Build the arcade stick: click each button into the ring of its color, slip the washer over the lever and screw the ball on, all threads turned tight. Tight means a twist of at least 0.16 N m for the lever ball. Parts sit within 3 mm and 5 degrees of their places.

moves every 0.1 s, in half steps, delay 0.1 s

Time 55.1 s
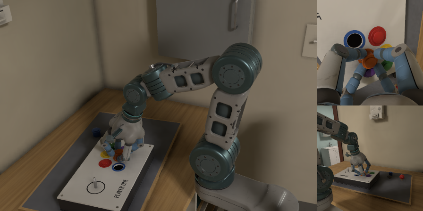C531 R461683485469594517478476595028t500477657i523500657m500524657r477500657e540594443

Ri491499496r507499497
Ri491499496r507499497
Ri491499496r507498497
R500496500i491499496r506498498
R500484500i491498496r506498498
R500480500i491498496r507498497
Ri492498496r508498497
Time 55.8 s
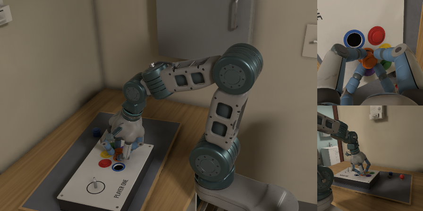C531 R461681485469594516478476595028t500477657i523500657m500524657r476500657e541594443

R500496500i492498496r508498497
Ri492498496r508498496
Ri492498497r508498497
Ri492498497r508498497
R500504500500500496500i492498497r508498497
R498510499500500491500i492498497r508498497
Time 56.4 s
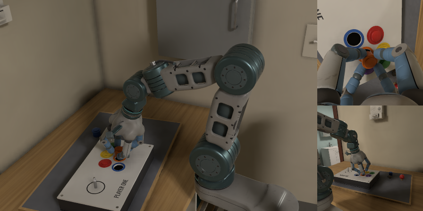C531 R461680485469594516478476595028t500477657i523500657m500524657r476500657e541594443

R497514498499500493500i492498497r508498497
R498514499i492498497r508498497
R502508501i492498497r508498497
Ri492498497r508498497
R500502500i492498497r508498497
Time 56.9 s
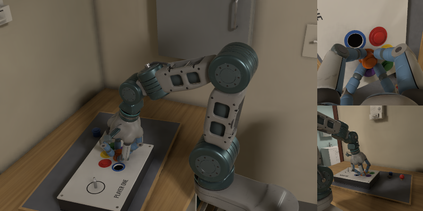C531 R461683485473595516477477595028t500477657i523500657m500524657r476500657e538594444

Ri492498497r508498497
Ri492498497r508498497
R501500498t500502499i496499498m500496498r504499498
R504500497t500499500i499500500m500499500r499500500
R506500497t500498500i502500500m500502500r498500500
R506498497t500496500i504500500m500504500r496500500
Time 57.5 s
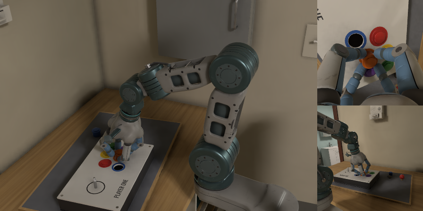C531 R462683484472595516477477595030t500476657i525500657m500525657r476500657e539594443

R505494498t500491500i509500500m500509500r491500500
R503490499t500491500i509500500m500509500r490500500
R499486502t500511500i489500500m500490500r511500500
R496486503t500511500i489500500m500489500r512500500
R493490505t500512500i488500500m500489500
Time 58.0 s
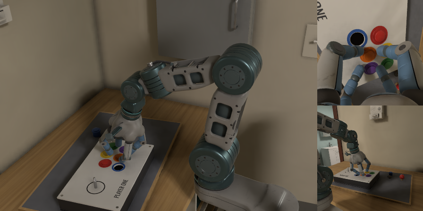C531 R462681484473595516477477595028t500477658i524500658m500525657r476500658e540594443

R490498506t500506500i489500500m500488500r511500500
R491504504t500505500i495500500m500493500r505500500
R496508503t500505500i495500500m500495500r505500500
R500512500t500501499i498500499r502500499
R500516500t500510495i484500492m500485493r516500492
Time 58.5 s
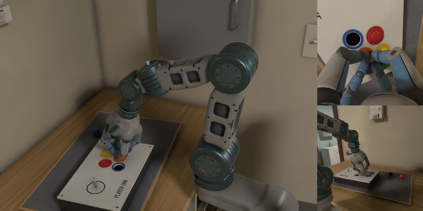C531 R460681485473595516477477595011t500485658i515500658m500515657r485500658e538594444

R500520500t500517490i472500483m500473483r527500483
R500524500t500517490i472500481m500472481r528500482
R500524500t500514492i476500484m500476483r524500484
R499524502t500513493i478500485m500478485r522500486
Rt500497503i504500502m500502502r496500503
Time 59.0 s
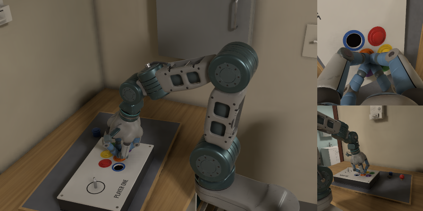C531 R461683485472595517477477595003t500490654i511500656m500512656r491500655e538594444

Rt500499501i496500498m500495498r503500499
Rt500505497i486500492m500485491r513500493
R499520502t500508495i480500488m500479487r517500489
R499500502t500501498i490500493m500489492r508500494
R498478503498502499500t500488502i509500500m500507499r490500501
R490466517498512503500t500480503i522500502m500520501r478500503
R484468532497522505500t500480504i522500503m500520502r477500504
R476482546494530506500
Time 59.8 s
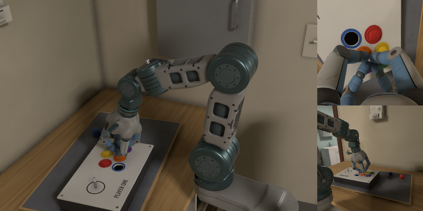C531 R459678487472595517483478596026t500476656i521500656m500521656r480500656e537594444

R473492553492534507500t500495501r492500501
R472496555493536508500
R471498557493538508500
R472500555493538508500
R472502555493538508500
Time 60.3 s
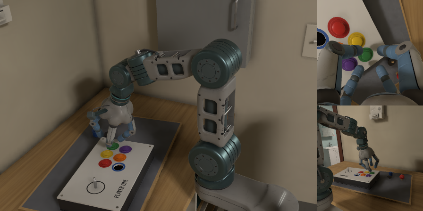C531 R452676501473594519515485598045t500467658i532500658m500532657r468500658e526594452

R472504555493538508500
R472504555493536508500
R472506555495536509500
R472508555495538509500
R470510554492538510500
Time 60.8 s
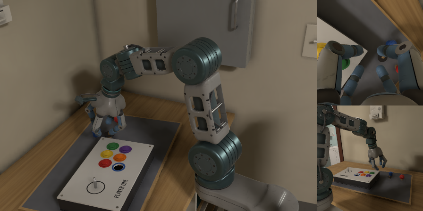C531 R445678516473594522548493587046t500467658i532500658m500532657r468500658e515596460

R472512555492536510500
R474516554493536508500
R474518552493538508500
R474524547493538508500
R478526543495536509500
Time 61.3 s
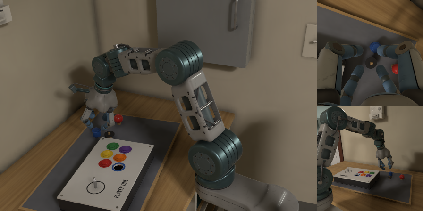C531 R437682530475594524575503566046t500467658i532500658m500532657r468500658e505602470

R486526529496532507500
R492524514496526507500
R495516504498516503500
hold
hold
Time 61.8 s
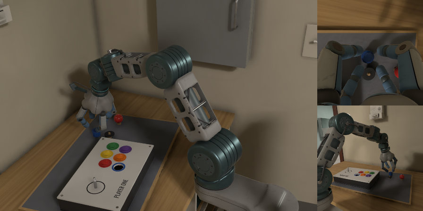C531 R435687536476594526588509547046t500467658i532500658m500532657r468500658e501606473

hold
hold
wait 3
R500520500
R500540500499498502500
R500544500
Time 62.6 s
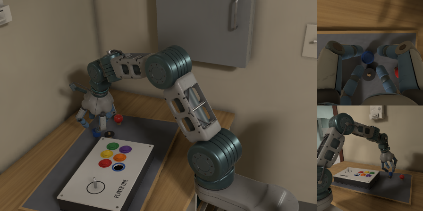C531 R434690536476594526588509547046t500467658i532500658m500532657r468500658e501606473

R502530501
R501514498
R500504500
R500500500
Rt500506500i493500500m500494500r506500500
Rt500512500i487500500m500488500r512500500
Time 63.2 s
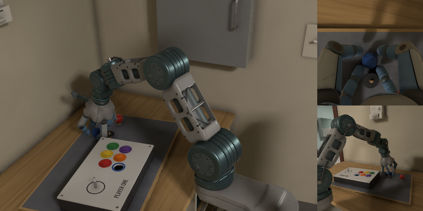C531 R434695536475593526587510548045t500468658i532500658m500532657r468500658e500607474

Rt500512500m500488500r512500500
Rt500503498i495500498m500495498r505500498
Rt500505497i492500496m500491496r507500496
Ri491500495m500490495r508500496
Ri492500496m500491496
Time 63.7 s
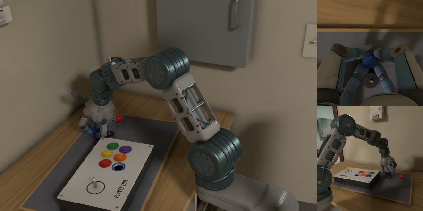C531 R434695536475593526587510548029t500476657i523500657m500524657r477500657e500607474

Rr507500497
hold
hold
R502476497500496500500
R506450490500492500500
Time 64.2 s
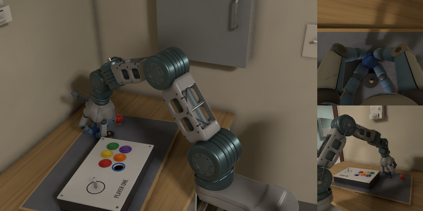C531 R435695536475593526587510548029t500476657i523500657m500524657r477500657e501606474

R515428469500488500500
R522422448501486498500
R530432425501486498500
R536448410498486499500
R542464404498484499500e566470439
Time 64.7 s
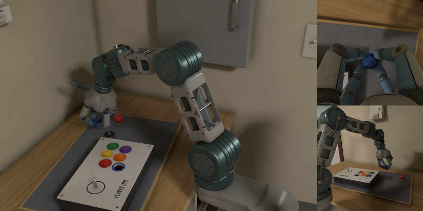C531 R440678523473593524581509558029t500476657i523500657m500524657r477500657e513597461

R544476401498484499500
R545488399499486497500
R542494395499486497500
R542502395499484497500
R546508397498484499500
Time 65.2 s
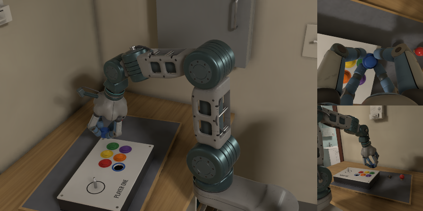C531 R451673497470593520573509568029t500476657i523500657m500524657r477500657e530593444

R544516401498486499500
R539520410499486497500
R529524431499486497500
R518524455498488499500
R508518477
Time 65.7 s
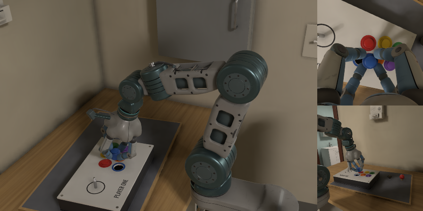C531 R460678475468593516563508577029t500476657i523500657m500524657r477500657e544596434

R502510492
hold
hold
hold
hold
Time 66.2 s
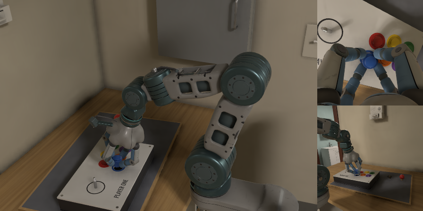C531 R461680473468594515562509578029t500476657i523500657m500524657r477500657e544596434

R502506501
R504512500
R503516499
R500516500m501491496
R500512500
hold
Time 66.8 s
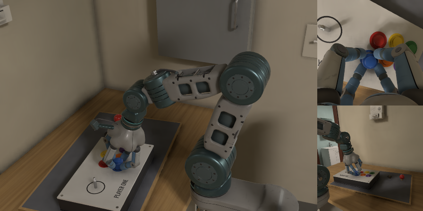C531 R461683473468594515562509578029t500476657i523500657m500524657r477500657e543596434

hold
hold
R503500499t500504498i495500498m500493497r504500498
R505500498t500501499i498500499m500498499r501500499
R506498497t500499500i501500500m500501500r499500500
R508496498t500497500i503500500m500503500r497500500
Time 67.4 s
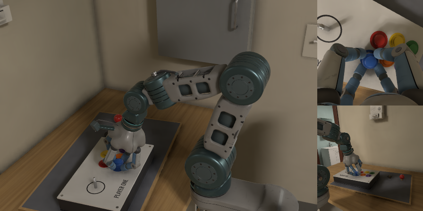C531 R462683473468593515562509578030t500476657i524500657m500525657r477500656e544596434

R506492497t500495500i505500500m500505500r495500500
R503488499t500499501i501500500m500501500r504500501
R494488503t500499501r510500501
R490490506t500499500i501500500m500500501r510500501
R489494508t500501500i499500500m500499500r506500500
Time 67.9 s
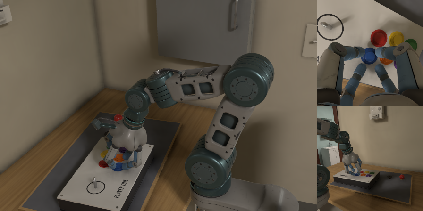C531 R462681473468594515562509578036t500472658i527500657m500527657r480500658e544596434

R490500506t500512495i484500493m500483493r512500492
R494504503t500504500i496500500m500494500r505500500
R497510501t500510501i490500501m500489501
R500518500t500507502i495500503m500494503r498500503
R500522500t500506500i495500500m500498500r501500500
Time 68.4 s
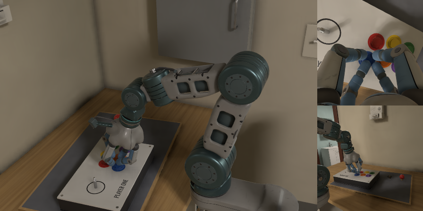C531 R460682474468594515562509578018t500480657i519500657m500518657r488500657e542595435

R500526500t500512493i482500490m500481489r516500491
R499528502t500519488i470500480m500469479r526500483
R500524500i474500482r522500485
Rt500510494i485500490m500480489r517500491
R497520498t500517489i476500483m500471481r526500483
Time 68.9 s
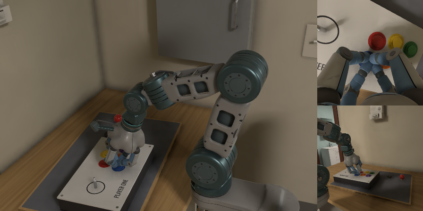C531 R461684474467593516562509578006t500487655i510500654m500512655r496500652e541595435

Rt500519488i474500481m500469479r528500481
hold
R497506498t500516490i477500484m500473482r523500484
R497482498t500502496i494500494m500491493r503500496
R495460504499494497500t500490501i511500501m500509500r483500503
R494448519500484496500t500483502i519500503m500517502r474500504
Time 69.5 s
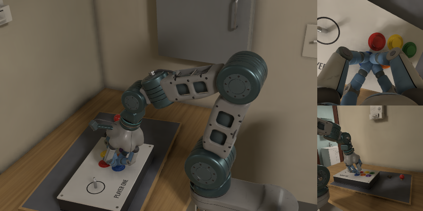C531 R460680474468594515561508579010t500485654i511500653m500514655r495500652e542596434

R490458538500476491500t500486503i518500504r476500505
R483472550500470488500
R482480556500466488500
R480486560500466488500r498500501
R481490563501466489500
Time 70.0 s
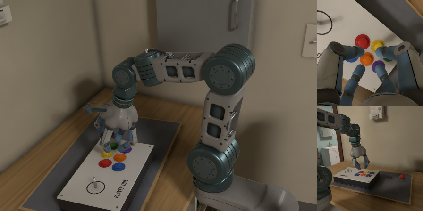C531 R457672486475597507539503592039t500471657i529500657m500529657r471500657e533594445

R479496562501466489500
R479498562501466489500
R480500564502466488500
R481504563502466488500
R480508560501466489500
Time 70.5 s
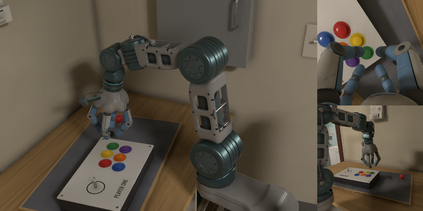C531 R452672503485599502508499600039t500471657i529500657m500529657r471500658e520595461

R480510560501466489500
R480514560501466489500
R482520557502468488500
R482524552502468488500
R486528538501468489500
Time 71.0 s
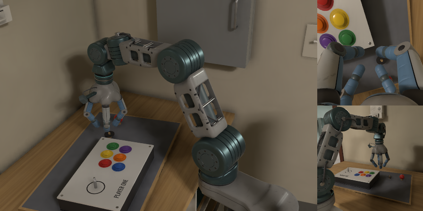C531 R447676518495600500477499597039t500471657i529500657m500529657r471500658e507603474

R492528523500472491500
R497520510501480494500
hold
R500502500
hold
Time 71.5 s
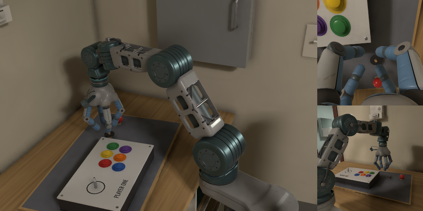C531 R446680521500600500463500593039t500471657i529500657m500529657r471500658e503607477

hold
R498500499 B503500496
B512500484
B520500474
R499504506 B520500478
R500500500 B511500494
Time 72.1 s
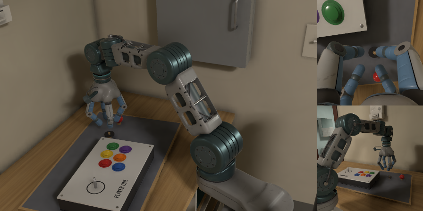C531 R448681533500600500470500595039t500471657i529500657m500529657r471500658e501607486

R501496494
hold
hold
hold
hold
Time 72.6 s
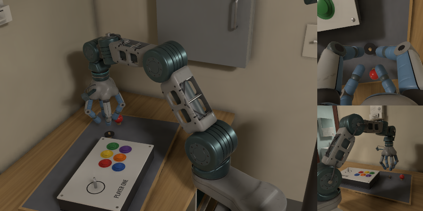C531 R446681532500600500469500595039t500471657i529500657m500529657r471500658e500607485

hold
hold
hold
hold
R500532500
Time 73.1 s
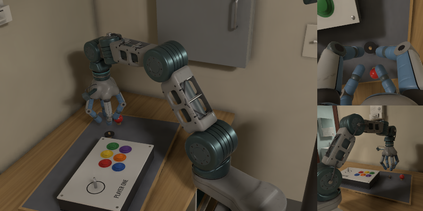C531 R446680533500600500470500595039t500471657i529500657m500529657r471500658e500607485

R499562502
R499566502
R500550500
R501534498
R500522500
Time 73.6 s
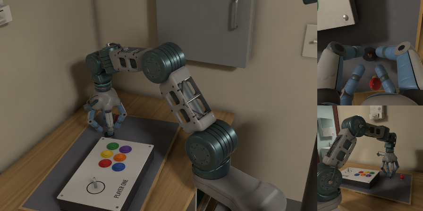C531 R446693533500600500470501595039t500471657i529500657m500529657r471500658e498609487

R500510500
hold
hold
Rt500504500i496500500m500495500r506500499
Rr506500499
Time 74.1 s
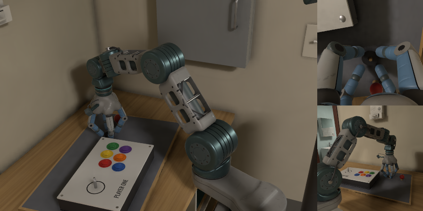C531 R446695533500600500470500595038t500472657i529500657m500529657r471500658e498609487

Rt500504500r505500500
Rt500504500i496500500m500495500r504500500
Rt500504500i496500500m500495500r504500500
Rt500504500i496500500r504500500
Rt500504500i496500500m500495500r504500500
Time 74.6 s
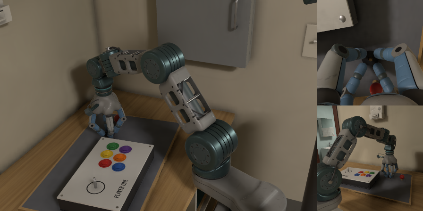C531 R446695533500600500470500595025t500478657i523500657m500522657r478500657e498609487

Rt500504500i496500500m500495500r504500500
Rt500504500i496500500m500495500r504500500
Rt500505500i496500500m500495500r504500500
Rt500499500i496500500m500500499r499500500
Rt500501499i499500500m500498499r502500499
Rt500504498i495500498m500493497r506500497
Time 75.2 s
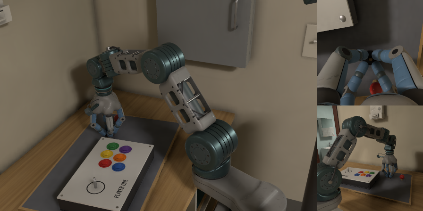C531 R446695533500600500470500595017t500482658i518500658m500518658r481500658e498609487

Ri495500497
Rm500493497
Rt500505498m500492497r507500497
Ri494500497m500492496r508500497
Rt500506498i493500497m500491496
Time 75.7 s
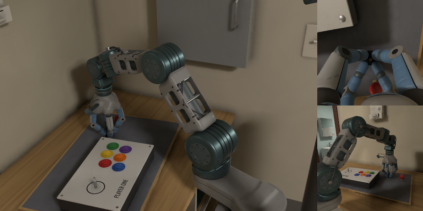C531 R446695533500600500470500595017t500482658i518500657m500518658r482500658e498609487

Rt500506497r509500496
hold
R500498500
R500492500
R500482500
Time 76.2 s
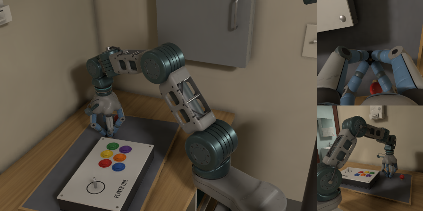C531 R446695533500600500470500595015t500483657i517500657m500517658r483500657e498609487

R500474500
R500468491500494500500
R499460473500484500500
R499458451500474500500
R501460432500468500500
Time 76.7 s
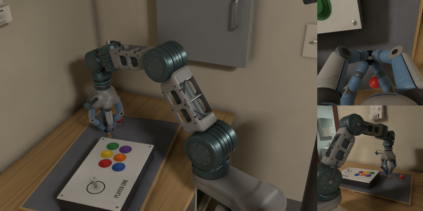C531 R446687529500600500462500593015t500483657i517500657m500517658r483500657e500607485

R500466420500466500500
R500470416500464500500
R499474413498464499500
R501476414498464499500
R501478412498464499500
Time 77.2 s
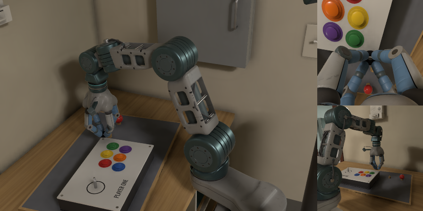C531 R446678506500600500433500574015t500483657i517500657m500517658r483500657e507598469

R500480411500464500500
R500482411500464500500
R500484411499464497500
R500486411499464497500
R500488411498464499500
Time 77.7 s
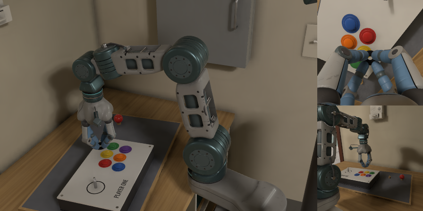C531 R446673482500600500412500548015t500483657i517500657m500517658r483500657e513595459

R500488410500464500500
R501490410500464500500
R500492411498464499500
R501496419498464499500
R502502430498466499500
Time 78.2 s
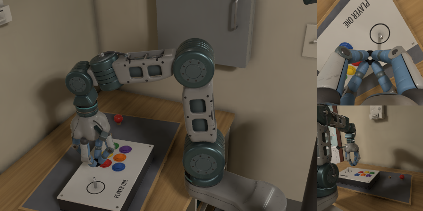C531 R446671459500600500401500517015t500483657i517500657m500517658r483500657e517594451

R501508447500470500500
R499510469500478500500
R499508488
R499506497
hold
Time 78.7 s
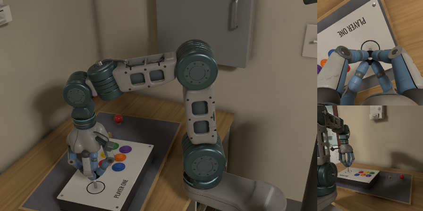C531 R446673451500600500400500501015t500483657i517500657m500517658r483500657e517594450

hold
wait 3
R501498503
hold
hold
hold
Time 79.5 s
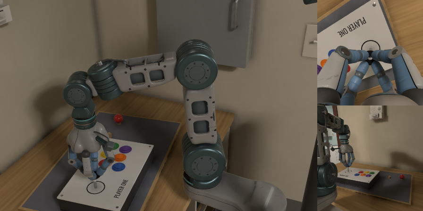C531 R446673452500600500400500501015t500483657i517500657m500517658r483500657e517594450

R498504499
R498508499
R499516497498500499500
R501522498
R500532500
R500540500
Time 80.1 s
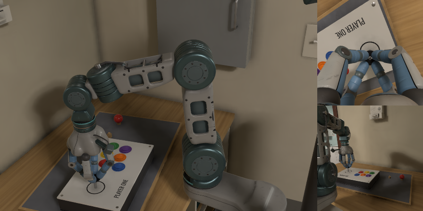C531 R446677451500600500400500501015t500483657i517500657m500517658r483500657e515594450

R500538500
R500528500i494500497
R502514501t500501499i497500498m500496497r504500498
Rt500495500i504500499m500503499r496500499
R500500500t500491500i509500500m500509500r491500500
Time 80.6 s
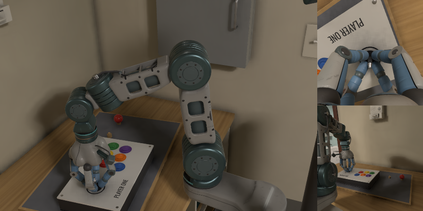C531 R446684451500600499400500501015t500483657i517500657m500517658r483500657e514594450

Rt500491501i510500501m500510501r490500501
Ri507500501r493500501
Rt500498500
Rm500501500
hold
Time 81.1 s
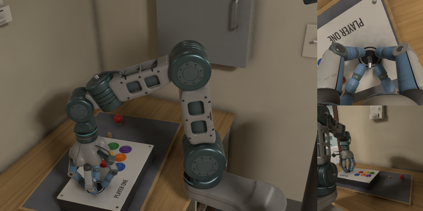C531 R446684451500600499400500501034t500473657i527500657m500527658r473500658e514594450

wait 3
R500482500502500501500t500494500i506500500m500506500r494500500
R501462503502498501500
R501440516502488501500t500494500i506500500m500506500r494500500
R502428534500478500500e519500520
R504434562500468500500
